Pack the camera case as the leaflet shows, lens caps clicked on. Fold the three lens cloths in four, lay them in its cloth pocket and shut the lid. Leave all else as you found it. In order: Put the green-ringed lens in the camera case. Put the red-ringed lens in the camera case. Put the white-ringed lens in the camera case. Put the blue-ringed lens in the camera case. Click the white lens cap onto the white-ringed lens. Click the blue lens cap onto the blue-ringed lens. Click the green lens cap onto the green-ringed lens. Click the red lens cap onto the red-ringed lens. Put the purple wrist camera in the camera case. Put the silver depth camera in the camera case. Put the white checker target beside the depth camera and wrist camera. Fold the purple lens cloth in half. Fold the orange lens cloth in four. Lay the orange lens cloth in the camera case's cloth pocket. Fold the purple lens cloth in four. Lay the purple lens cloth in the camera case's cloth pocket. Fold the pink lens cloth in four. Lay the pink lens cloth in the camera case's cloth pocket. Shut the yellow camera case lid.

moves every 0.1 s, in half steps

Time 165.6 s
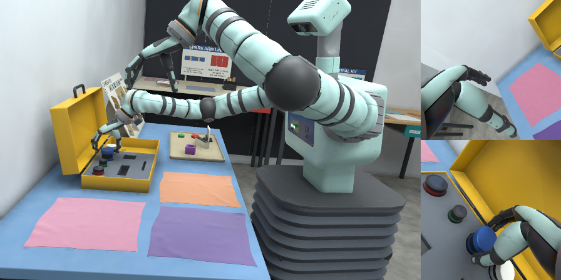C516 R425601539500600501404500473053t513506604i518572605m503572605e510565584 L475528444500600500599500517081t513510603i518411604m503410605e541513394

R504470501t500503500i500498500m500498500
R504456501m500499500
R504446503t500498500
R509444516498502500500
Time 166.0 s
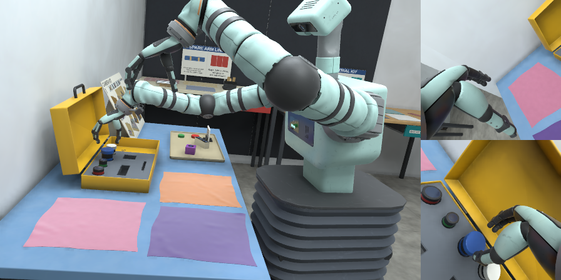C516 R425591540500600500404500473049t513509604i518571605m504571605e509561585 L475528444500600500599500517081t513510603i518411604m503410605e541513394

R518452534498504500500
R526470556500506500500
R531488573500508500500
R534496579500508500500
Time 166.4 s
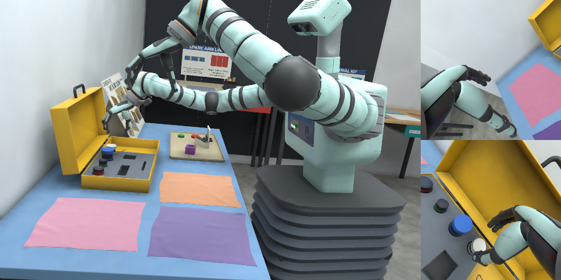C516 R431586553499600500402499479050t513508604i518571605m504571605e514560596 L475528444500600500599500517081t513510603i518411604m503410605e541513394

R536498582500508498500
R536498582500510498500
R536498580500510498500
R536498580500508500500
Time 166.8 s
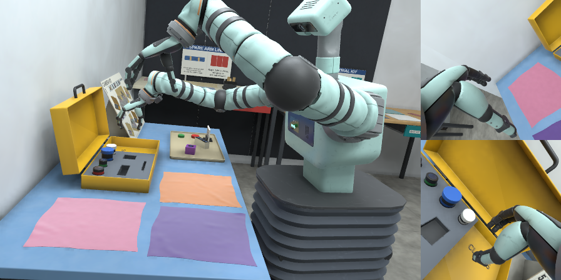C516 R439586571499600500401499485050t513508604i518571605m504571605e523559610 L475528444500600500599500517081t513510603i518411604m503410605e541513394

R536498580500508500500
R536496580500510498500
R536496580500510498500
R536498580500510500500
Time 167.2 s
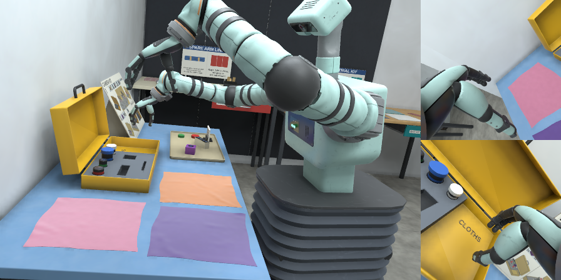C516 R446586590499600500400499493050t513508604i518571605m504571605e535555621 L475528444500600500599500517081t513510603i518411604m503410605e541513394

R536498580500508500500
R536496580500508498500
R536496580500510498500
R537498578500510500500
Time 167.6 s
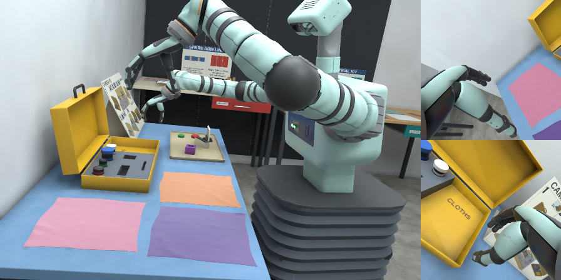C516 R454586608500600499400500499050t513508604i518571605m504571605e547550629 L475528444500600500599500517081t513510603i518411604m503410605e541513394

R537498578502510500500e543486520
R536496580502508500500
R537496578500508500500
R537496578500510498500
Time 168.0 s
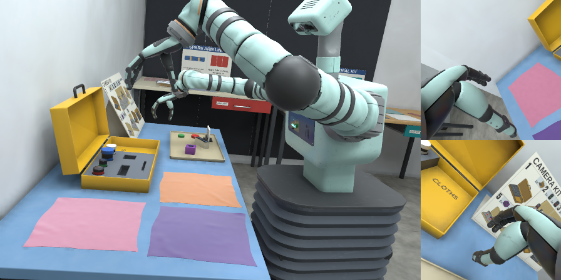C516 R462586626499600499400499506050t513508604i518571605m504571605e558546634 L475528444500600500599500517081t513510603i518411604m503410605e541513394

R535496577502510498500
R534498579502510500500
R536498580500510500500
R539498578500508498500e522510504
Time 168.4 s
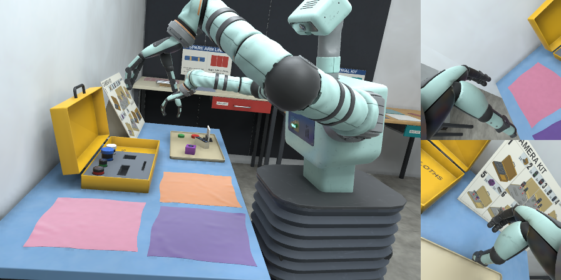C516 R470586644499600499401499513050t513508604i518571605m504571605e566545636 L475528444500600500599500517081t513510603i518411604m503410605e541513394

R537496578502508498500e520512502
R535498577502510500500
R535500574502510500500
R531512563502508498500
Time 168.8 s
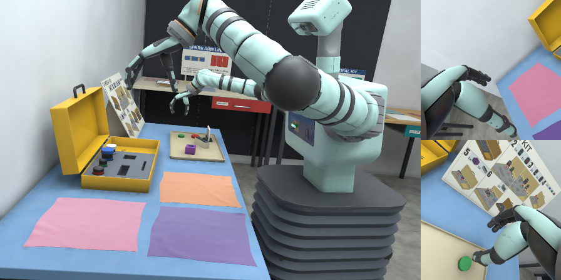C516 R477587659499600500402499519050t513508604i518571605m504571605e571548636 L475528444500600500599500517081t513510603i518411604m503410605e541513394

R524528549500506498500
R515548531500504500500
R507562516
R505562505
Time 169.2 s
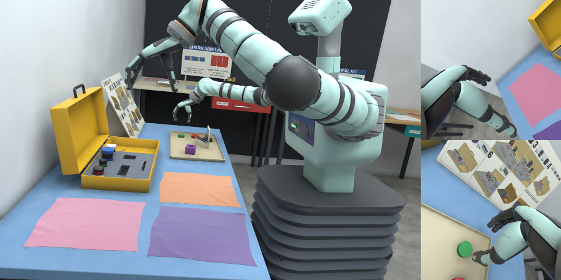C516 R480598667500600499402500522050t513508604i518571605m504571605e570554635 L475528444500600500599500517081t513510603i518411604m503410605e541513394

R502554498
R503542496
R502528498
R502512498
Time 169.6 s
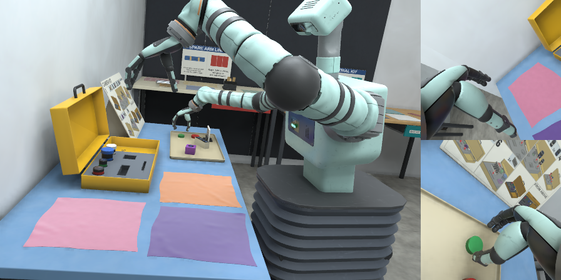C516 R480608667500600500402500522050t513508604i518571605m504571605e570559633 L475528444500600500599500517081t513510603i518411604m503410605e541513394

hold
hold
hold
R502498498
R502502498
